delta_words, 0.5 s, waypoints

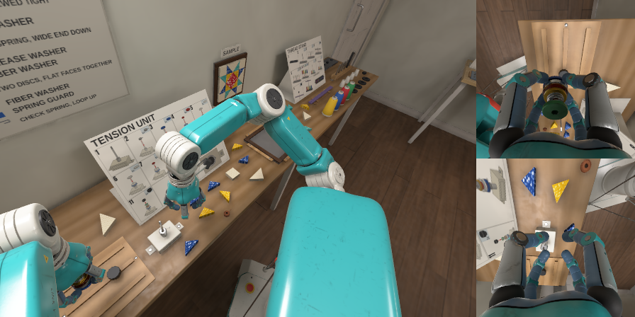R -89 537 308, 0 100 0, 15 0 -99, 32, tips 0 -23 123, 22 0 123, 0 23 123, -23 0 123. L -271 528 119, 0 100 -2, -100 0 -5, 33, tips 0 23 123, 23 0 123, 0 -24 123, -23 0 123. Camera 676, 8 73 68, 99 -10 0

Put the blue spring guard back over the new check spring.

R right 107 down 10 away 58 ccw 5 open 1t500500500i500500500m500500500r500500500 L right 55 down 5 away 74 tipaway 0 close 16t500494498i491499497m502510496r510498496
